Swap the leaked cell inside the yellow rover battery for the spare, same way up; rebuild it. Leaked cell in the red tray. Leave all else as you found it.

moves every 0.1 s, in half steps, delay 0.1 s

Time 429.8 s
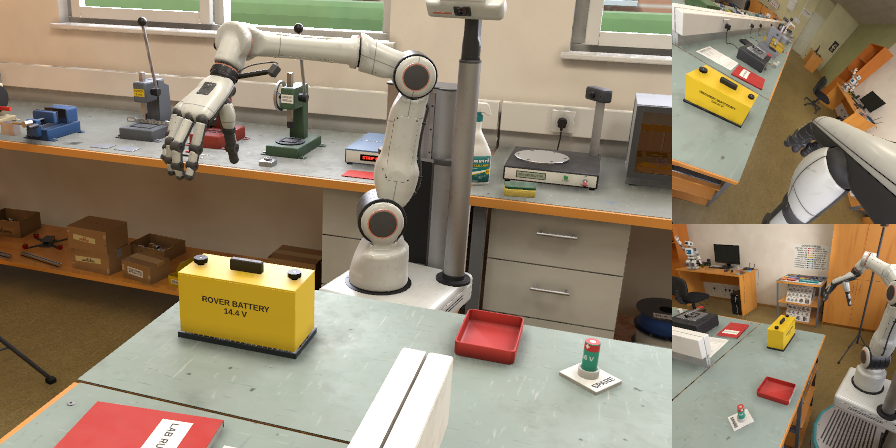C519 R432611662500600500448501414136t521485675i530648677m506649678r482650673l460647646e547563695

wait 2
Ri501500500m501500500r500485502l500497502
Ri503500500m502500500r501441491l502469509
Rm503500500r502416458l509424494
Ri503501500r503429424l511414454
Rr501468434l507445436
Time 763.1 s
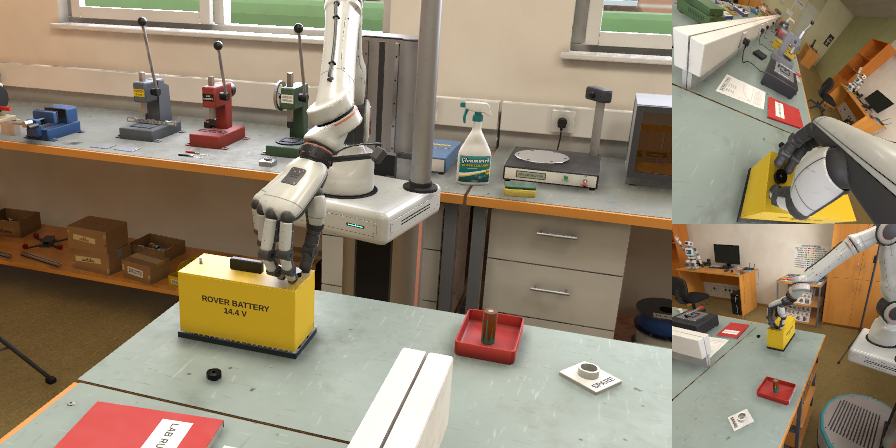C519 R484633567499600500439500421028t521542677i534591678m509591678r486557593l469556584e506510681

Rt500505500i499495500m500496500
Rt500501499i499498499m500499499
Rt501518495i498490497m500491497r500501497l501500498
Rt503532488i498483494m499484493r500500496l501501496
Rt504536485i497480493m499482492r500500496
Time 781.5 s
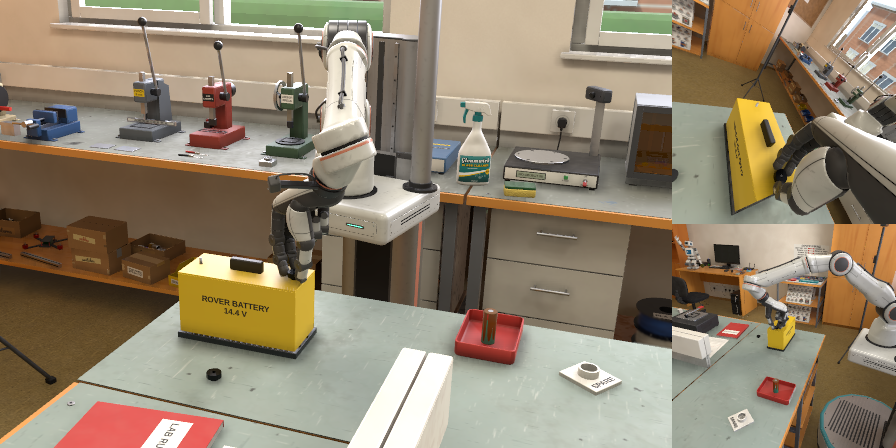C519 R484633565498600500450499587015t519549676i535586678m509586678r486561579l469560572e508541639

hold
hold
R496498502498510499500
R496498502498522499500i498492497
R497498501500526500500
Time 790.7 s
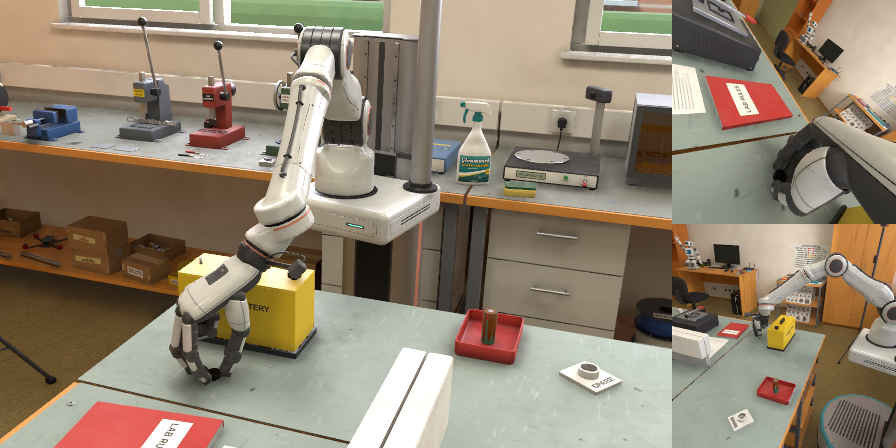C519 R451667534500600500407500463014t521549676i534584678m508584677r486557590l470556580e496545637

R499496502r500500496
R499492502r500501496l500501497
R499484502r499501496l500501497
R499478502
R501474503r499501497l500501497
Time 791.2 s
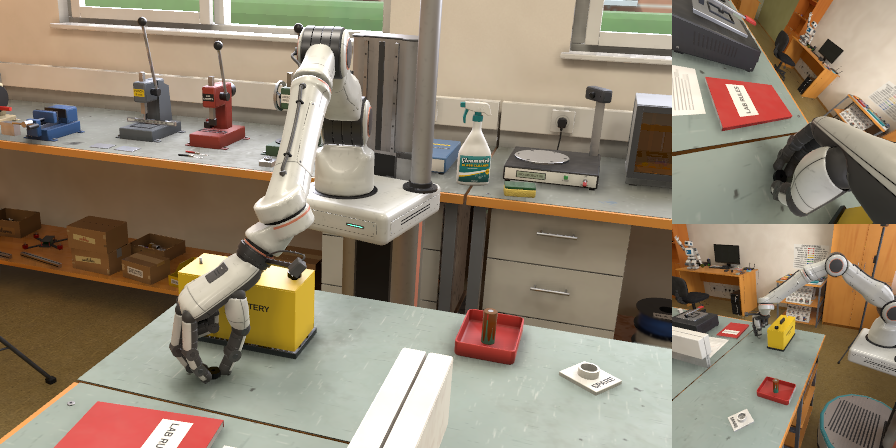C519 R451665534500600500407500463014t521548676i533584678m508584677r486558583l470558575e496544637

R501474503
R499482502
R499492502r500502498l500501499
hold
hold
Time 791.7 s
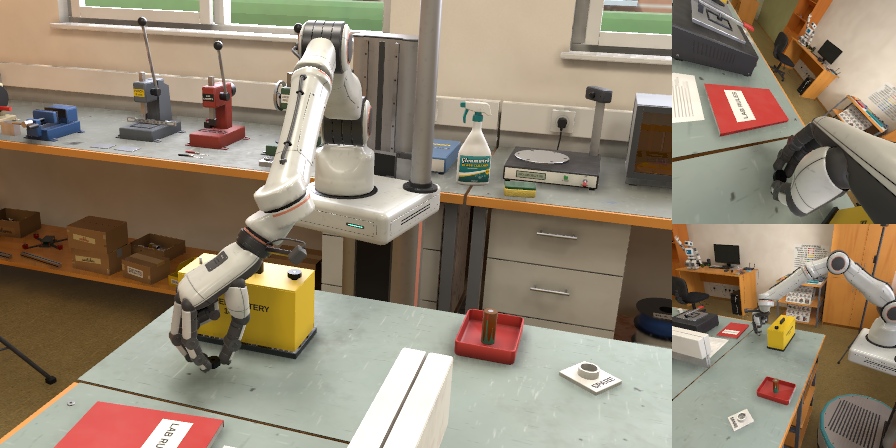C519 R451661534500600500407500463014t521548676i533584678m508584677r486560580l469560572e496542638

R496480511498498499500
R494462522
R492444530500496500500
R490434536
R486416543500496500500
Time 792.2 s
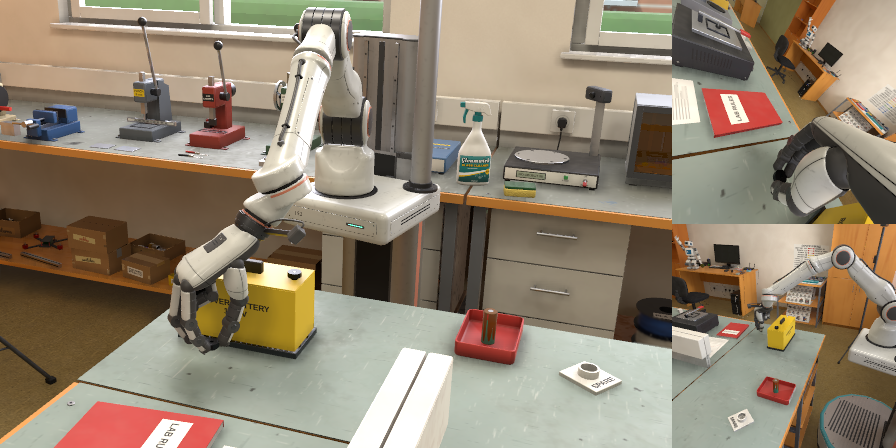C519 R450650539500600499408499461014t521548676i533584678m508584677r486560580l469560572e496534646

R487406550500494500500
R484400554501494498500
R483406555503494499500
R479424567503492499500
R477446582503490499500
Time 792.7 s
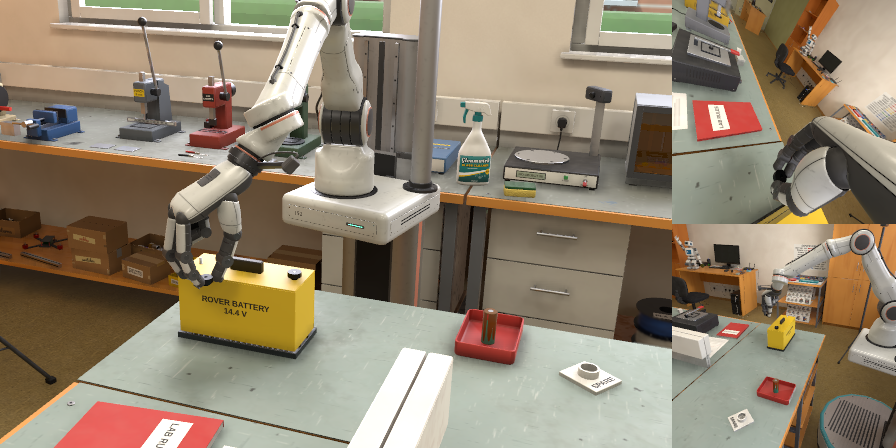C519 R445626554500600499411499455014t521548676i533584678m508584677r486560580l469560572e497518665

R475468590501490498500
R474484591501490498500
R476494583503492499500
R480496572502492501500
R484496558500494500500
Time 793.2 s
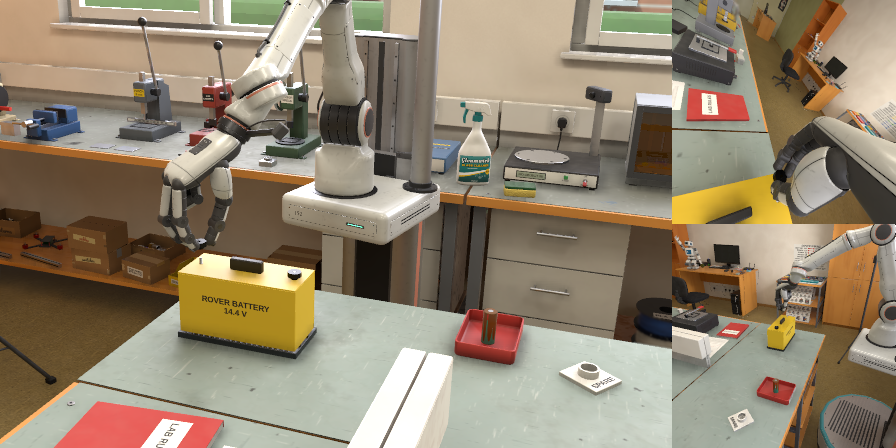C519 R439622577500600499415499447014t521548676i533584678m508584677r486560580l469560572e498509685

R488498544501496498500
R492504530
R495508516502498501500t500514496m500493497r500501499
R499508506
R501506503
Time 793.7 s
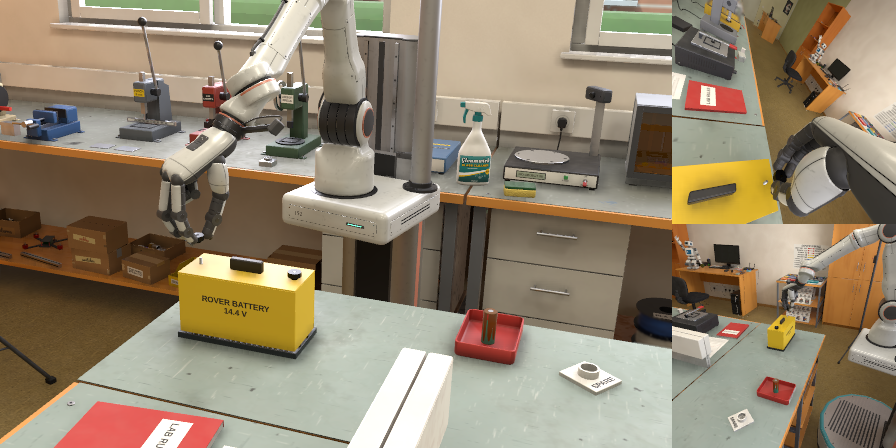C519 R437623583500600500417500444014t521548676i533584678m509584677r486561579l469560572e499508689

hold
hold
hold
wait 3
R505510496
R508520491
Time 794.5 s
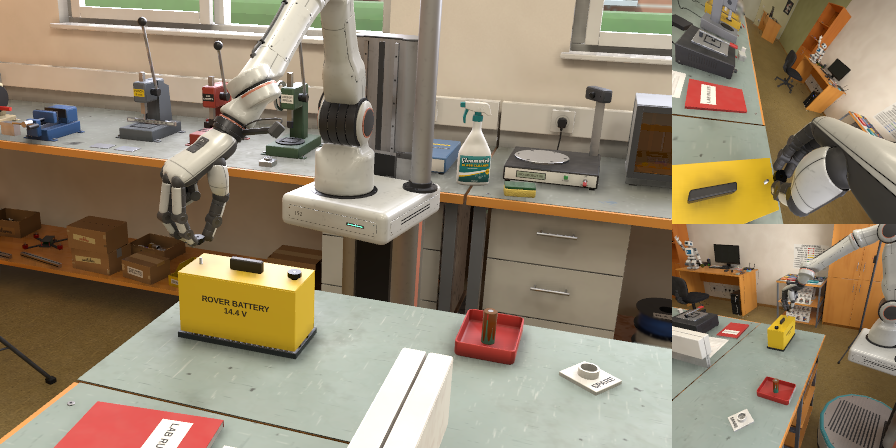C519 R438624583500600500417500445014t521548676i533584678m509584677r486561579l469560572e499508688

R507522492
R504516498
R501510503
R501504503
hold
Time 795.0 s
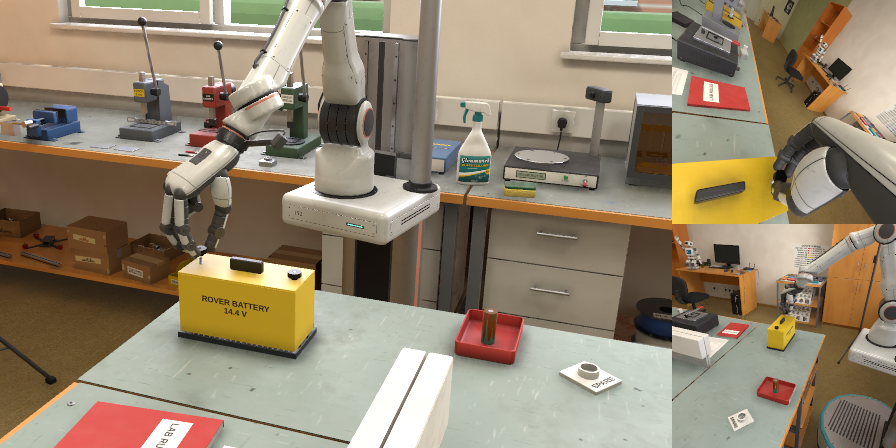C519 R439629582500600500417500444014t521548676i533584678m509584677r486561579l469560572e498509685

R501500503
hold
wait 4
R501502503
R501506503
R500508500
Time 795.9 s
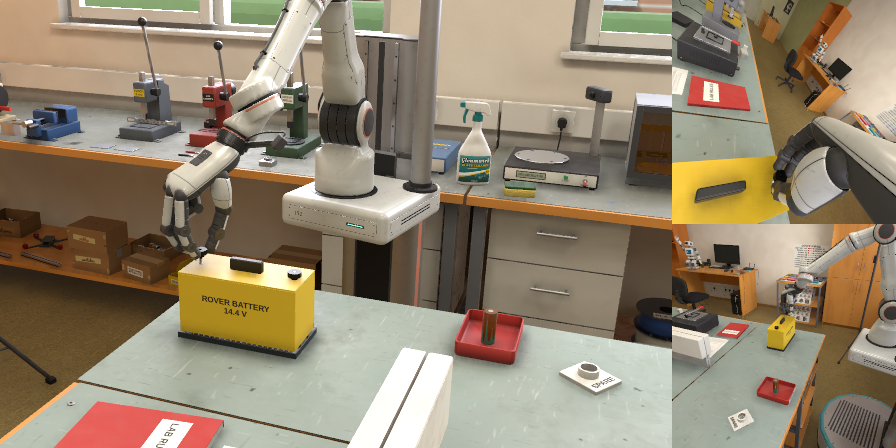C519 R439630582500600500417500444014t521548676i533584678m509584677r486561579l469560572e498509685

R499508502
R501508503
R501508503
R501508503
R501506503
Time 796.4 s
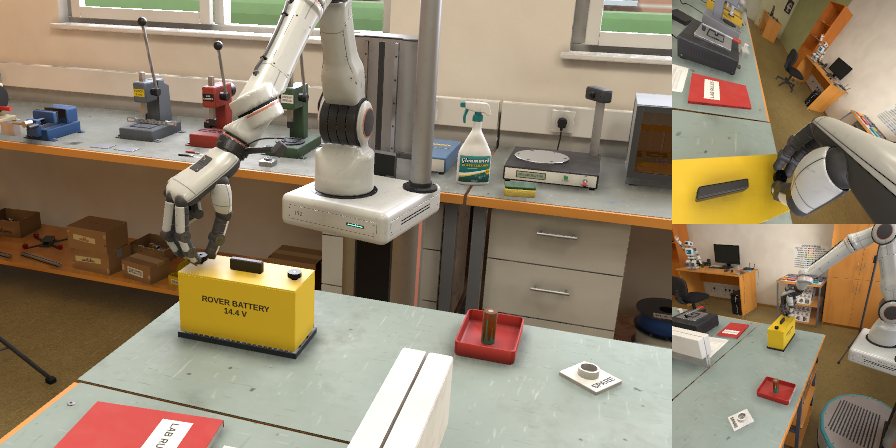C519 R439632582500600500417500444014t520548676i533583677m509584677r486561579l469560572e497510683

hold
R499498502
hold
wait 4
R501500503
R502500504t502513497i499493498m500494498
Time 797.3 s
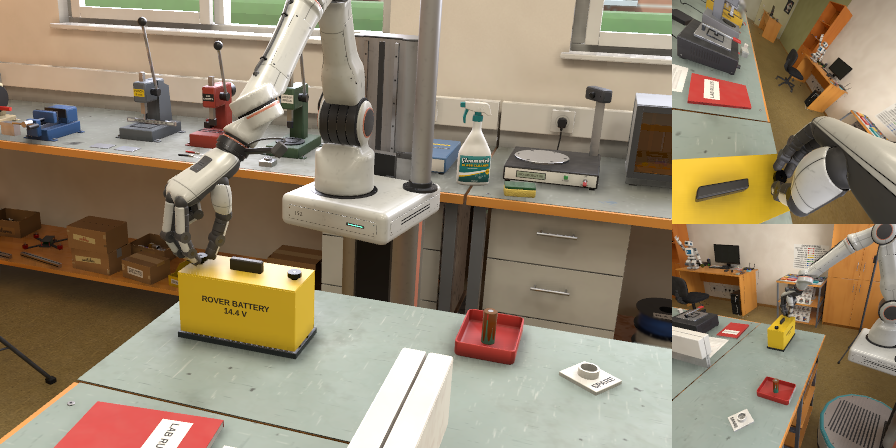C519 R439632582500600500417500444015t520548676i533583677m509584677r486561579l469560572e497510683

R504500505500504500500t502511497m500495498
R504500505500520500500t502510497i499494498
R503502502500540500500t501508498i499495498m500496498
R503502502500564500500t501506499m500496499
R502502501501584498500
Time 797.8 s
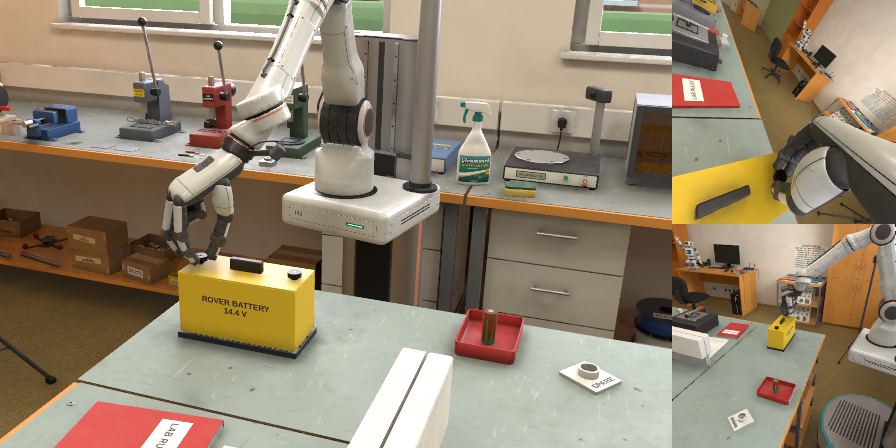C519 R439632582499600499404499470015t521548676i534584678m509585677r486561579l469560572e498511679

R503502499501594498500i499494498m500495498
R503502499503596499500t501506498i499495498m500496498
R502502501503596499500t501504499i499496499m500497499
R503502499503600499500
R500502500504602498500t502506499i499495499m500496499r499501500
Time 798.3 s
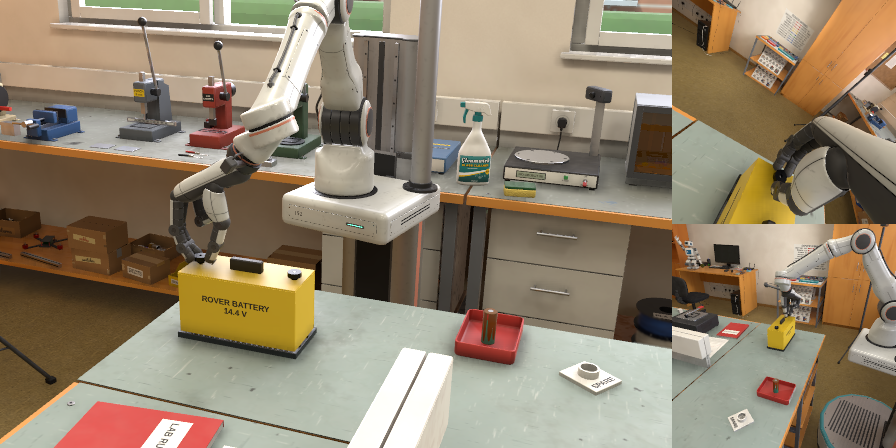C519 R439632581498600499418499557016t521547676i534584678m509585678r486561579l469560572e495523658

R500502500502604497500t502506498m500495498
R500502500501604498500t501505499i499496499m500496499
R499502502501608498500t501503499m500497499
R499502502499610497500
R497502501498610496500i499497499m500498499r500500501l501499501
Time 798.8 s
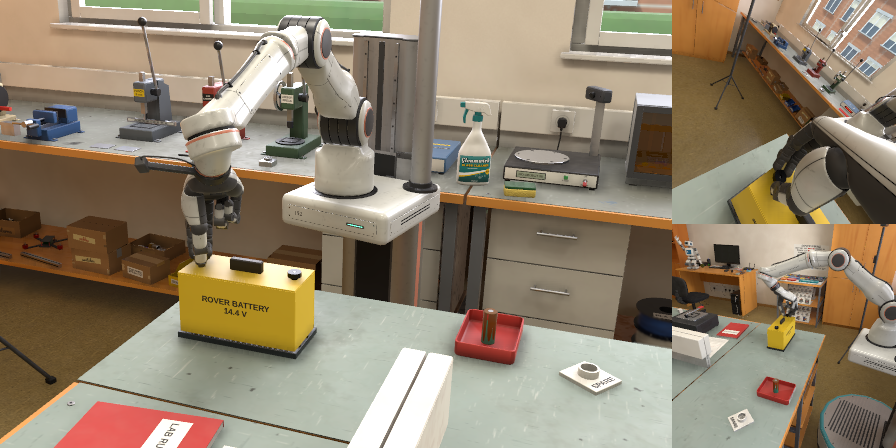C519 R439632581498600501504499600016t521547676i534584678m509585678r485561579l469560572e482545641

R497502501498608496500r500499502l501499502
R499502502498598496500m500497499
R499502502498588496500t501506499i499495499m500496499
R499500502498572496500t501507498i499495498r500501499l500500499
R499500502497554498500
